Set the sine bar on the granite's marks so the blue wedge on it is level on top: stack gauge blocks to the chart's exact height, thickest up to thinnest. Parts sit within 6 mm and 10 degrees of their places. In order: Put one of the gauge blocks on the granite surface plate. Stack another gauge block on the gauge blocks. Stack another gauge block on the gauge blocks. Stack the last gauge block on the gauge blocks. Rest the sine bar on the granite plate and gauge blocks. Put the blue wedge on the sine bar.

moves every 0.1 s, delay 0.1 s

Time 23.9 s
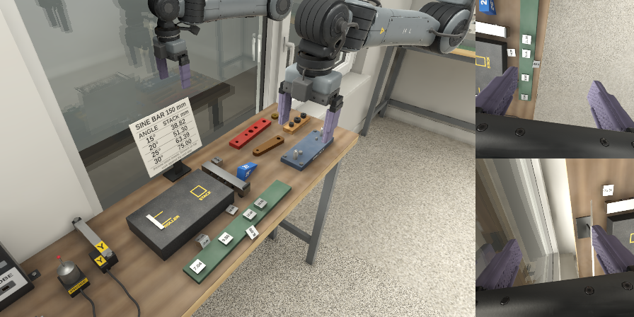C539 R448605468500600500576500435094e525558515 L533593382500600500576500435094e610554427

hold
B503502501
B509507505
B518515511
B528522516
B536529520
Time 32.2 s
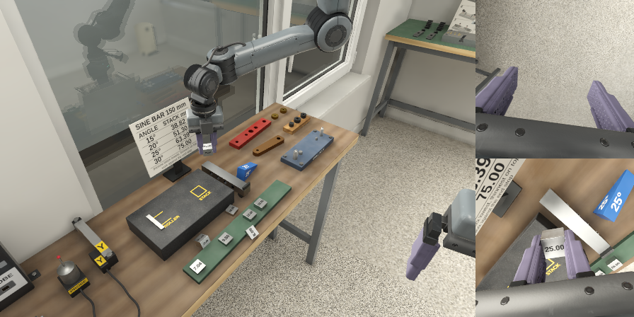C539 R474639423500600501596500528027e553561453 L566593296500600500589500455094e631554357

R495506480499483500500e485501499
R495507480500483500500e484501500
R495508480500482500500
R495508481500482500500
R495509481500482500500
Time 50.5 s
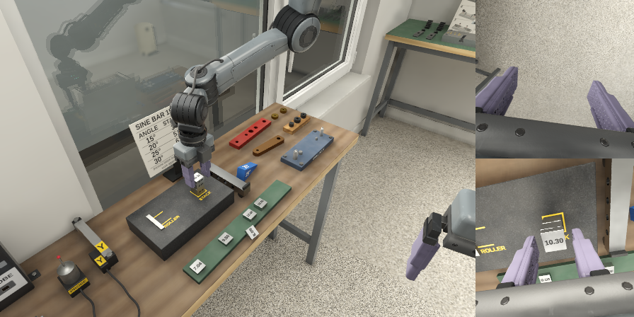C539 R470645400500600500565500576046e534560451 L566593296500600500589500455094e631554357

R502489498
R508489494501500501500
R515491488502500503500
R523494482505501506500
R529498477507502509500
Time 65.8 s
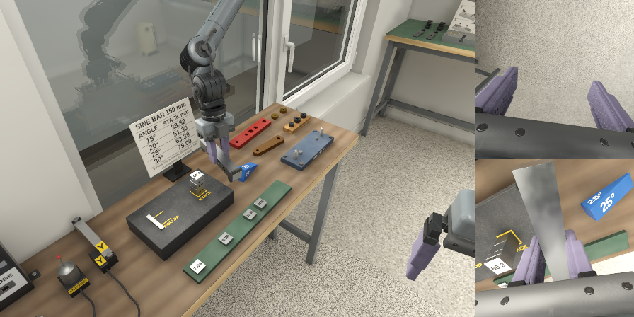C539 R483639418506599490586500551030e504534486 L566593296500600500589500455094e631554357

R490478490504518502500e499504495
R489480489504518502500e498506491
R488480487504518502500
R487481486505518501500
R486484485505518501500e489508477
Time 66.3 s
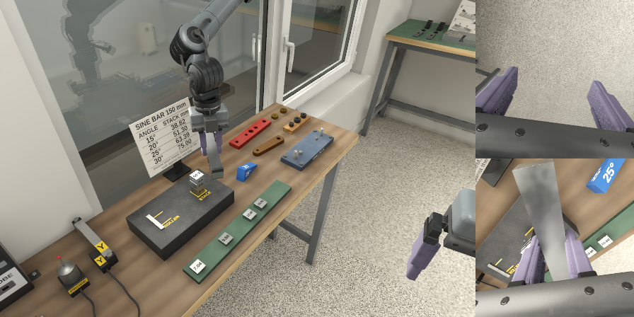C539 R478629412500600498598500518030e503538480 L566593296500600500589500455094e631554357

R486487484504518500500e481501476
R485489483505518500500e475496473
R484491483505518500500e474494471
R484494482505518499500e475493470
R485497483505518499500e478494468
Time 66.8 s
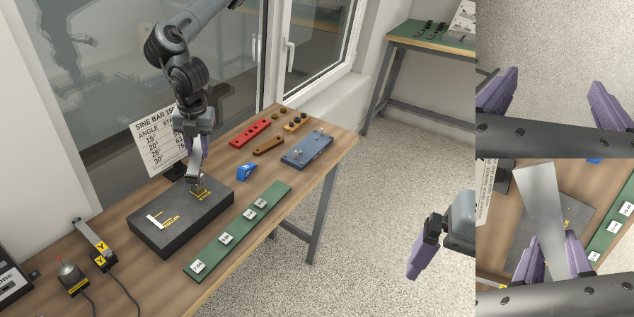C539 R471626404501600506599500487030e494538468 L566593296500600500589500455094e631554357

R485500482505518499500e481494467
R485503483504518498500e484494466
R486506483504518498500e487494466
R487508484504518498500e490495465
R487511484504517498500e495499463
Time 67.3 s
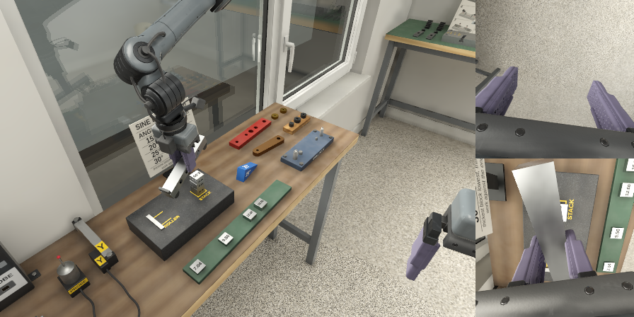C539 R463629394508599514588500453030e485535449 L566593296500600500589500455094e631554357

R487513485504516498500e500502463
R491513488503511499500e502501468
R493510491501505499500e502500477
R495505495e501499488
Re500500497
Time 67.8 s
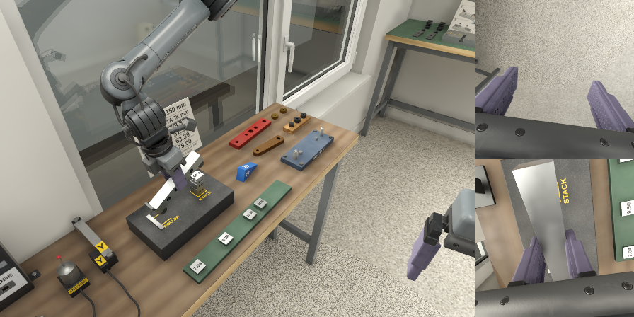C539 R459637388514598517576500436030e485535431 L566593296500600500589500455094e631554357

R498496500500500501500
R499496500
hold
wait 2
R498497499
hold
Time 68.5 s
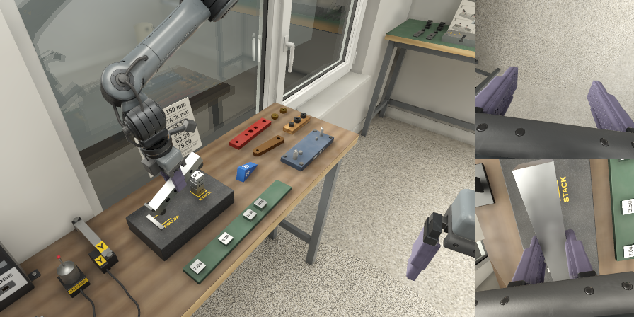C539 R458637388514598517577500436030e485535430 L566593296500600500589500455094e631554357

hold
R499497499
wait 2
R498503499
R497508498
R497508497
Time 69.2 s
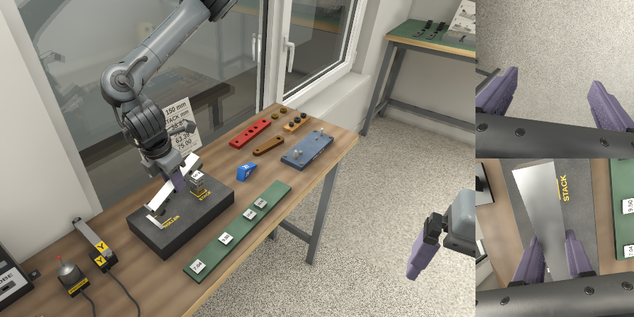C539 R458639388514598517577500436030e485536428 L566593296500600500589500455094e631554357

R497506497
R498505499
R499503499
R499501499
R499502499500500500516
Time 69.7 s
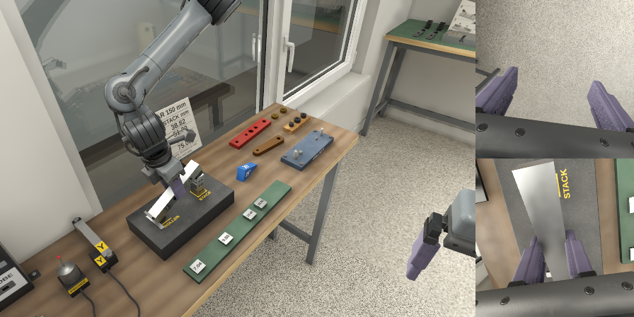C539 R458644387514598516577500436030e487536424 L566593296500600500589500455094e631554357

hold
hold
hold
hold
hold
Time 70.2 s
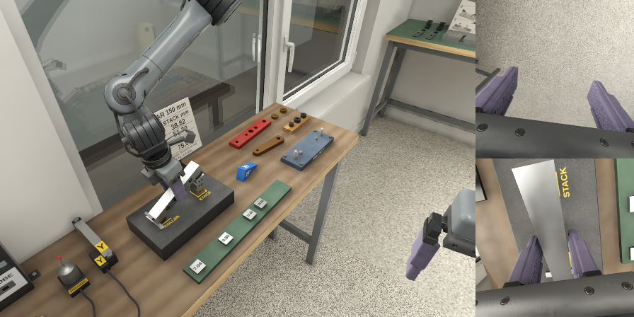C539 R457644387514598516576500436044e487536424 L566593296500600500589500455094e631554357

hold
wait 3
R500500501
R501500501
hold
hold
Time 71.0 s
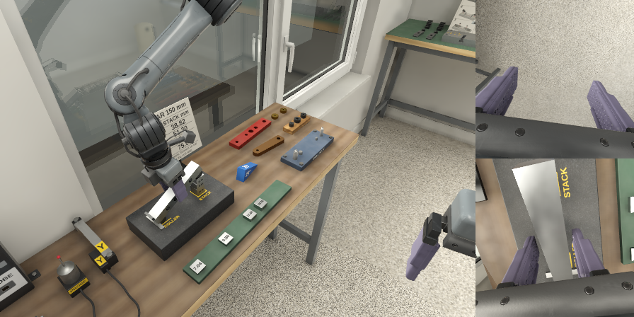C539 R457644387514598517577500436046e487536424 L566593296500600500589500455094e631554357

hold
R499493499
R498485498
R497475498
R499468498499500500500
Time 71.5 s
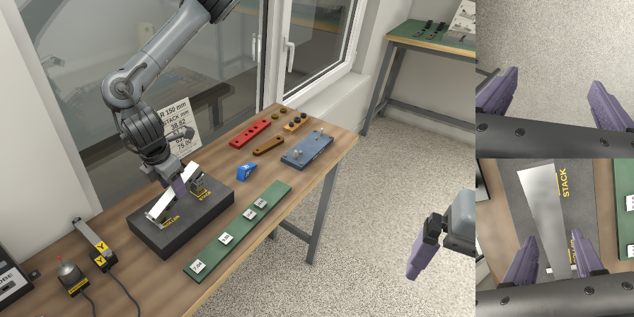C539 R457638386513598516577500436046e485535428 L566593296500600500589500455094e631554357

R503467503498499501500e490493529
R510470511497498502500e490491541
R519476521496498504500e491487553
R527483529495497504500e489478559
R533494534494497504500e491472558
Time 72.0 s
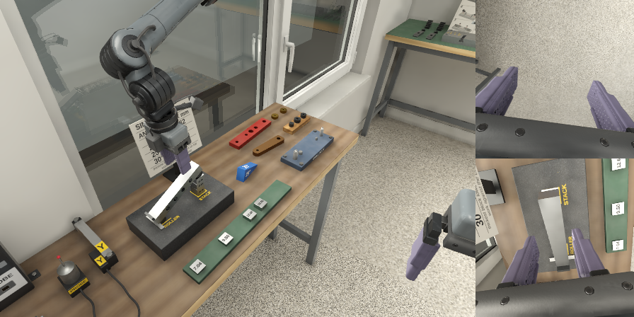C539 R464623394507599510579501438046e479528452 L566593296500600500589500455094e631554357

R535501535494497504500e496473553
R536508535494496503500
R535512533493496504500
R533516533493497504500e507480536
R531519532493497504500
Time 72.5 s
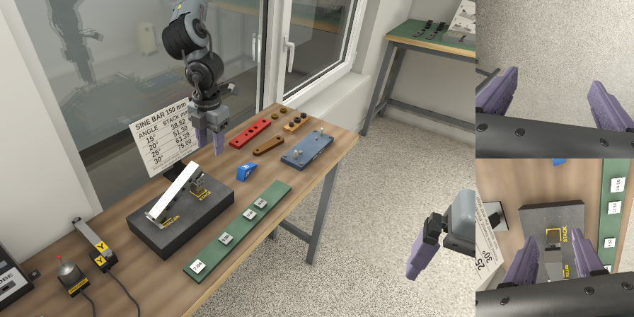C539 R483627413498600499583500444046e479515476 L566592296500600500589500455094e631554357

R530523530493497504500
R529527529493497504500
R527530528493497504500
R525531526493497504500
R522529522494497504500
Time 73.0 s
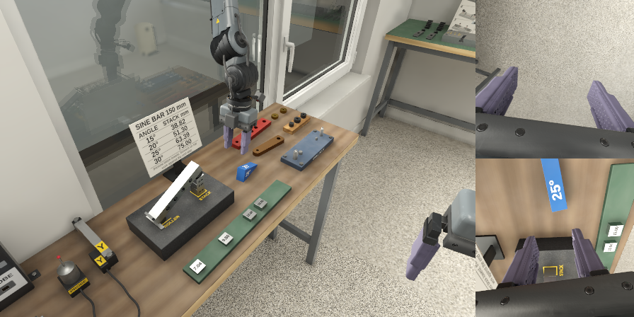C539 R499642430492599486586500449046e487515488 L566593296500600500589500455094e631554357

R517527518496498503500
R512521512497499502500
R507514507
R504507503
hold
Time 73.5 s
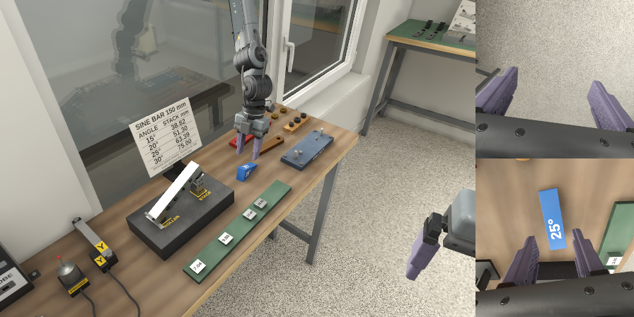C539 R505652436489598481587500451046e495521491 L566593296500600500589500455094e631554357

R500500500
hold
R500501500
R499507499
R499513497
R498519496
R497522495
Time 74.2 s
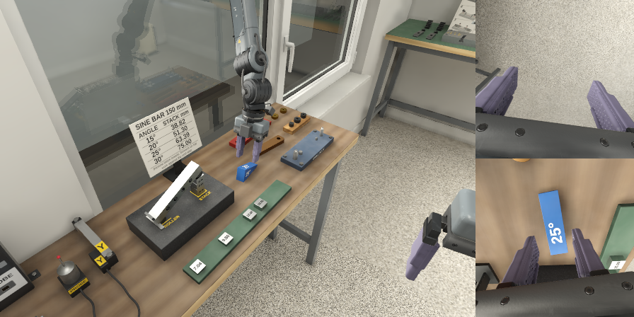C539 R504657435489598481587500450046e498526489 L566593296500600500589500455094e631554357

R497521496
R498517497
R498511498
R499506498
hold
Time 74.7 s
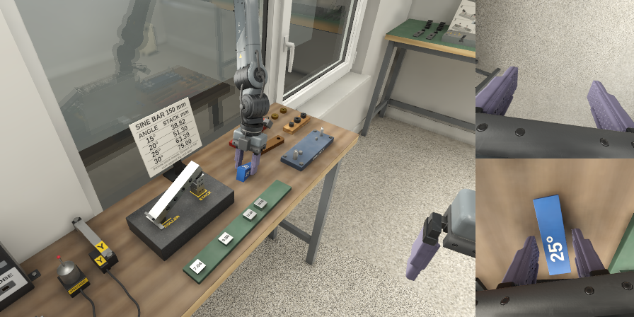C539 R503666433489598481587500450046e501532486 L566593296500600500589500455094e631554357

R500501501
R500500501500500500460
R500500500500500500460
R500500500500500500460
hold
R500500500500500500460
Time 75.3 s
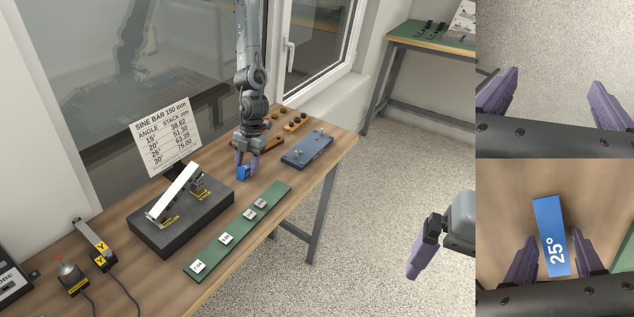C539 R503666433489598481587500450035e502533486 L566593296500600500589500455094e631554357

R500500500500500500472
hold
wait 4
R500493500
R500484500
R498473499501500500500
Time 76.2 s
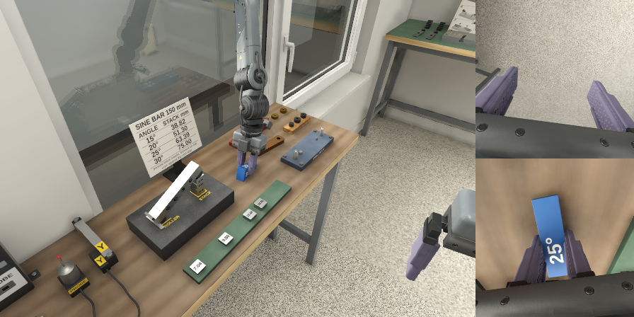C539 R503665433489598481587500450028e501532487 L566593296500600500589500455094e631554357

R497463497502501499500e477473505
R494456495503502498500
R490452492504502497500
R487452487505502496500
R483455482506503496500
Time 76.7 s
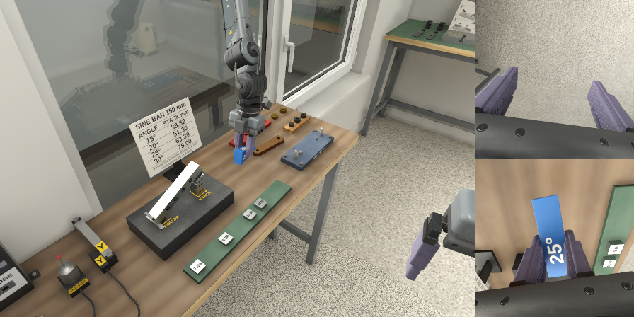C539 R500642431492599487586500448028e486513488 L566593296500600500589500455094e631554357

R478459477506503496500
R475464474506502496500
R471469471506503496500
R468474468505503497500
R466481466505503497500
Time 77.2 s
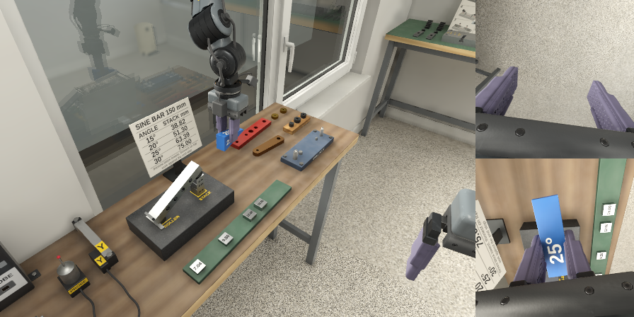C539 R489623419498600497583500444028e478508480 L566593296500600500589500455094e631554357

R465488464506503496500
R465495463506503496500
R465501463505503496500
R466508463505503496500e494517445
R468514464505502496500e491506439
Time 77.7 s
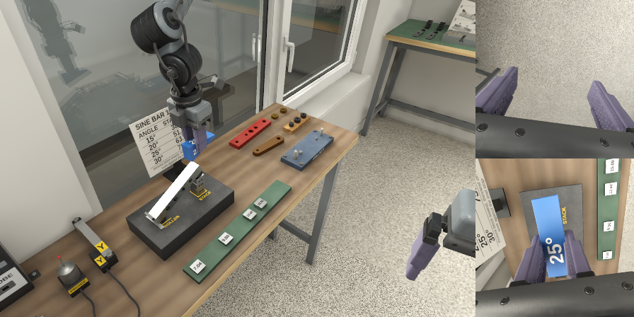C539 R468618397506599508579500439028e477524455 L566593296500600500589500455094e631554357

R470517468504502497500e494502440
R473519472504502497500e500501441
R477520477503502498500e505502444
R482518482502502499500
R486518486
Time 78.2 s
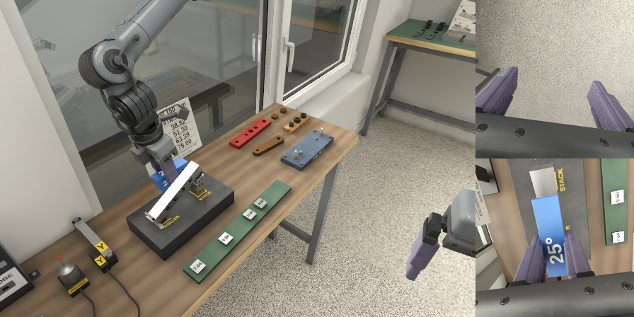C539 R454628381513598515577499436028e478525423 L566592296500600500589500455094e631554357

R488515489501500500500
R490510491
R488506491499501502500e514496465
R495506497500501501500e510497477
R502505503502500499500e505499490
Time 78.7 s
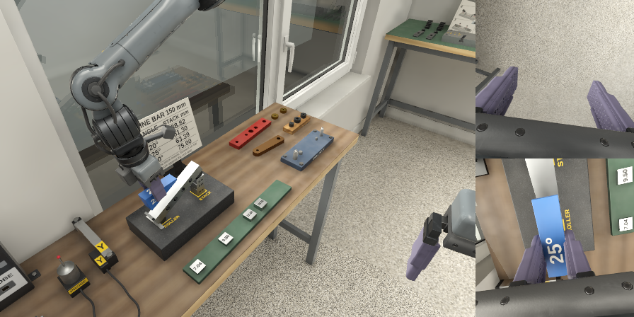C539 R448634376513598515577500436028e486523402 L566592296500600500589500455094e631554357

Re501500498
hold
hold
hold
R499504499499500500500
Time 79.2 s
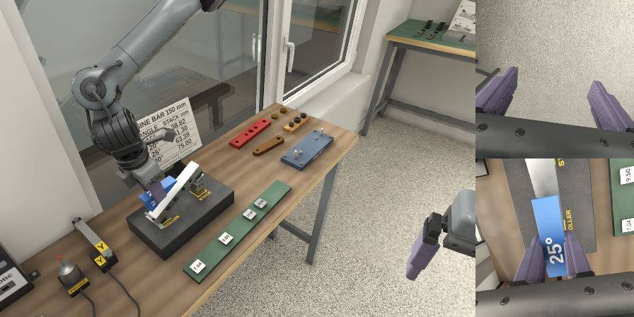C539 R449635376514598517577500436028e486524401 L566593296500600500589500455094e631554357

R500509500
R502511501
R501510501
R500508500e501507507
R500507501e501507508
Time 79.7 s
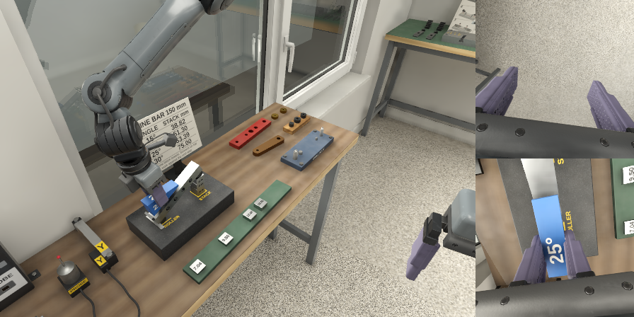C539 R449640377514598516577500436028e487526403 L566592296500600500589500455094e631554357

R500504501e501505506
R500502500e501504505
Re501503503
R500500501
hold
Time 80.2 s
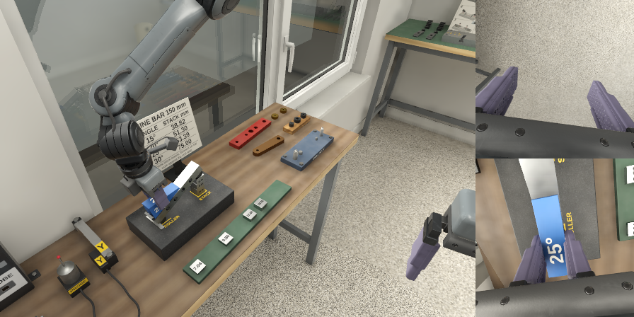C539 R449642377514598516577500436028e487528405 L566593296500600500589500455094e631554357

hold
R500501500501500500519
hold
hold
hold
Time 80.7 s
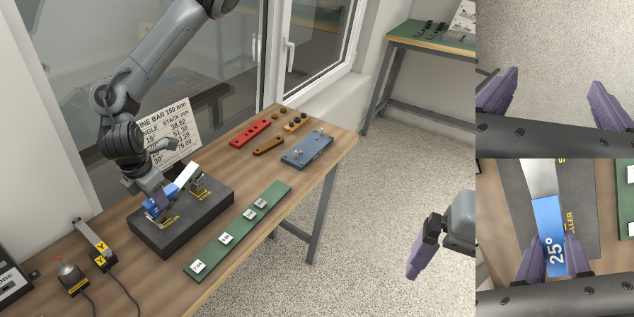C539 R449642377514598517577500436040e487527404 L566593296500600500589500455094e631554357

hold
hold
R500499500
R499493499e498504509
R498486497e496506516
R499478496
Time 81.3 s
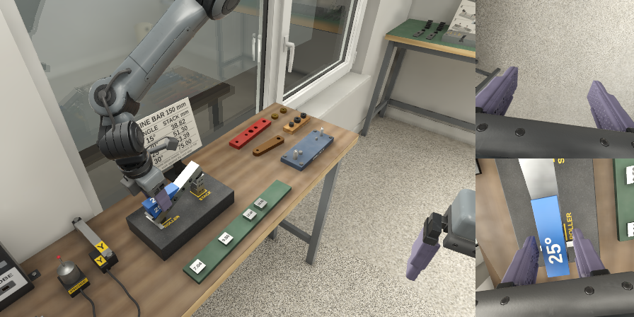C539 R449640377514598517577500436047e487529408 L566593296500600500589500455094e631554357

R502471492500501500540
R511468486500500500540
R520471482500500499540
R520480484500500499540
R514488487499500500540e500500498
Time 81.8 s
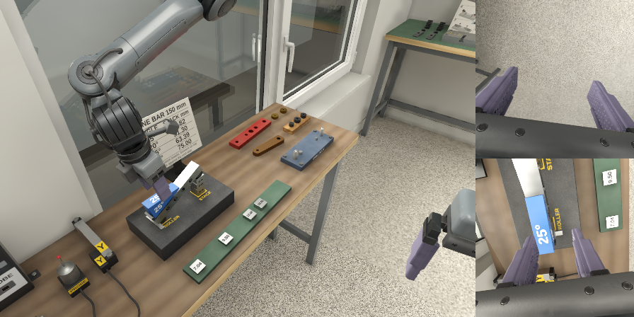C539 R454625370513598517577500436059e486531414 L566592296500600500589500455094e631554357

R512492489500500500528e493490497
R511492489e488481495
R512493492e488482497
R513494494e492488499
R519493490e495492497
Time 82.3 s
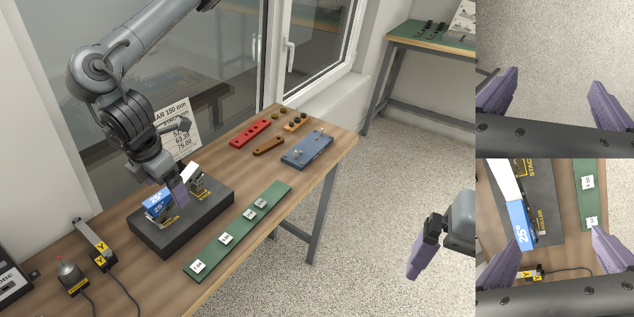C539 R461621365513598517577501436094e481525413 L566592296500600500589500455094e631554357

R525491483500500499500e496491494
R523492484e498493493
R517495489e500496494
R509498495
hold
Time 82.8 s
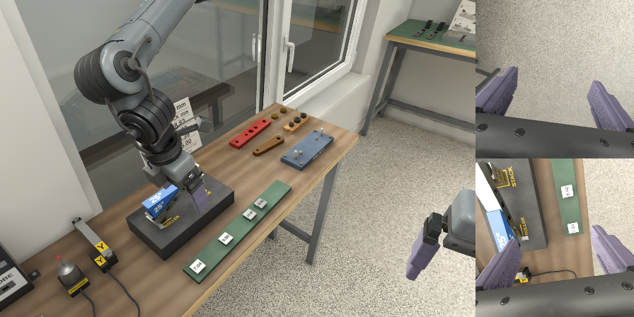C539 R472617358514598517577500436094e480522410 L566592296500600500589500455094e631554357

R500500500
hold
hold
hold
hold
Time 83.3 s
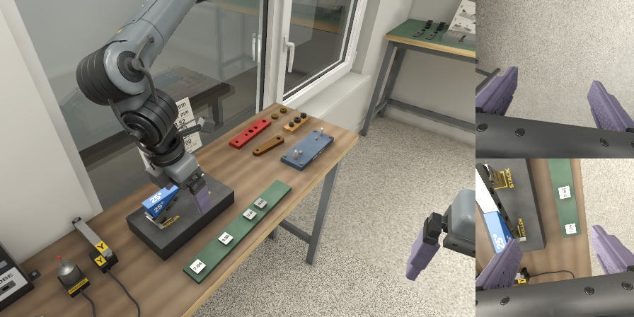C539 R472617358514598517577500436094e480522410 L566593296500600500589500455094e631554357

hold
hold
hold
hold
hold
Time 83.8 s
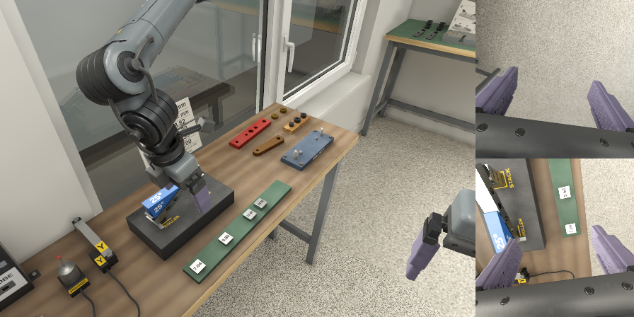C539 R472617358514598517577500436094e480522410 L566593296500600500589500455094e631554357

done
